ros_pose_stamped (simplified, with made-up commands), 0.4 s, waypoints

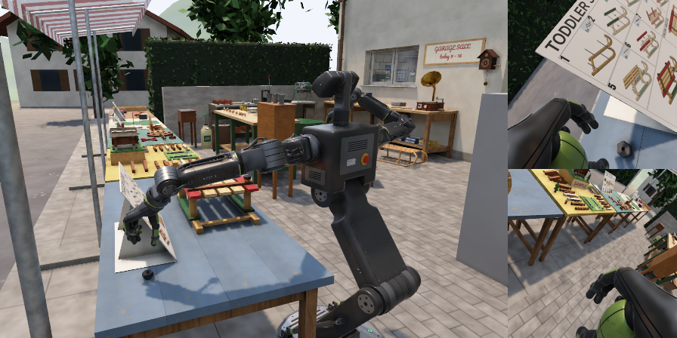R 380 -381 312, 1 0 -100, 99 10 1, 42, tips 15 18 124, 24 75 125, 6 75 125, -10 40 66, -22 39 60. L 51 811 132, 0 0 -100, -84 -55 0, 45, tips 15 -17 124, 23 -76 125, 6 -77 125, -10 -40 66, -22 -39 59. Base. Camera -894 1112 592, 78 -58 -25, -60 -80 0
right_pose: {position: {x: 0.3804, y: -0.3806, z: 0.3121}, orientation: {x: 0.671, y: 0.741, z: 0.004, w: 0.004}}
right_gripper: {position: 0.0417}
right_thumb: {thumb_x: 0.0151, thumb_y: 0.0183, thumb_z: 0.1242}
right_index: {index_x: 0.0236, index_y: 0.0747, index_z: 0.1251}
right_middle: {middle_x: 0.0061, middle_y: 0.0753, middle_z: 0.1246}
right_ring: {ring_x: -0.0097, ring_y: 0.0402, ring_z: 0.0657}
right_little: {little_x: -0.0217, little_y: 0.0387, little_z: 0.0596}
left_pose: {position: {x: 0.0512, y: 0.8107, z: 0.1321}, orientation: {x: -0.879, y: 0.476, z: -0.001, w: 0.000}}
left_gripper: {position: 0.0445}
left_thumb: {thumb_x: 0.0152, thumb_y: -0.0170, thumb_z: 0.1241}
left_index: {index_x: 0.0235, index_y: -0.0762, index_z: 0.1252}
left_middle: {middle_x: 0.0060, middle_y: -0.0768, middle_z: 0.1249}
left_ring: {ring_x: -0.0102, ring_y: -0.0405, ring_z: 0.0660}
left_little: {little_x: -0.0216, little_y: -0.0394, little_z: 0.0594}
base: {forward: 0.0000, left: 0.0000, turn_left: 0.000}

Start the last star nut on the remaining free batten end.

right_pose: {position: {x: 0.3814, y: -0.3805, z: 0.3119}, orientation: {x: 0.671, y: 0.741, z: 0.004, w: 0.003}}
right_gripper: {position: 0.0419}
right_thumb: {thumb_x: 0.0151, thumb_y: 0.0184, thumb_z: 0.1242}
right_index: {index_x: 0.0236, index_y: 0.0746, index_z: 0.1252}
right_middle: {middle_x: 0.0061, middle_y: 0.0761, middle_z: 0.1251}
right_ring: {ring_x: -0.0098, ring_y: 0.0403, ring_z: 0.0653}
right_little: {little_x: -0.0215, little_y: 0.0387, little_z: 0.0596}
left_pose: {position: {x: 0.0550, y: 0.8087, z: 0.0578}, orientation: {x: -0.879, y: 0.476, z: -0.001, w: 0.000}}
left_thumb: {thumb_x: 0.0152, thumb_y: -0.0164, thumb_z: 0.1240}
left_index: {index_x: 0.0232, index_y: -0.0768, index_z: 0.1249}
left_ring: {ring_x: -0.0104, ring_y: -0.0407, ring_z: 0.0651}
left_little: {little_x: -0.0208, little_y: -0.0395, little_z: 0.0589}
base: {forward: -0.0001, left: 0.0002, turn_left: 0.000}
